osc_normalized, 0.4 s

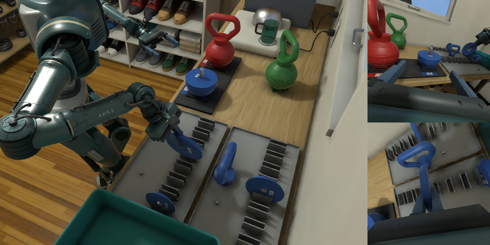R 325 -457 996, 48 -15 -87, -66 -72 -23, 14. L 391 81 972, 55 -83 -11, -83 -56 -1, 110. Base. Camera 190 -1044 1712, 17 67 -72, 97 -24 0

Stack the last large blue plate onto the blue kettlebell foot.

[0.398, 0.461, -0.005, 0.280, -0.345, -0.099, 1.00, 0.000, 0.000, 0.000, 0.000, 0.000, 0.000, -1.00, 0.000, 0.000, 0.000]
